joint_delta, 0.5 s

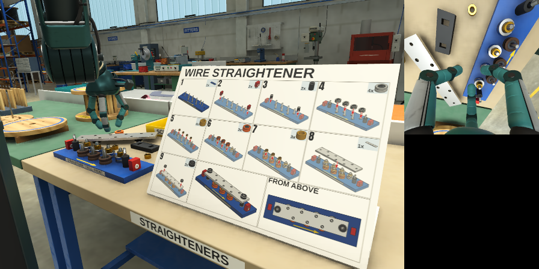R joints -96 14 90 -38 -91 -112, 104 407 98, 0 1 -100, -92 -39 -1, 42, tips 0 -29 152, 25 14 152, -25 15 153. Torso joints 843. Base. Camera 134 -462 295, 28 92 -28, 95 -30 -5

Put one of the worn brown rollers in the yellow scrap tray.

R454308702521528436501t500500500i500500500m500500500 B500500500
